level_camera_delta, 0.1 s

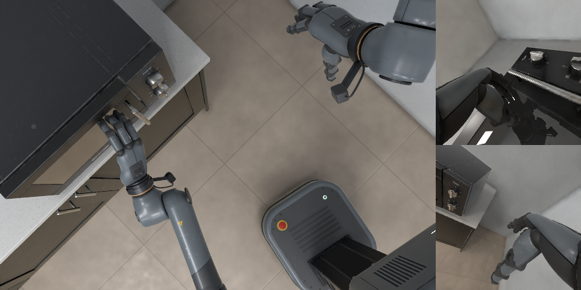R 180 670 250, 0 100 0, -54 0 84, 96, tips 17 -13 122, 29 106 124, 6 107 125, -18 107 121. L -247 840 129, -64 16 75, -27 87 -41, 55, tips 17 -10 124, 27 -83 125, 6 -81 124, -16 -82 121. Camera 978, 0 99 10, 100 0 0

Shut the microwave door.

R498501501500500500500 L498501500498499499510t500506500i501494500m500487502r499490500
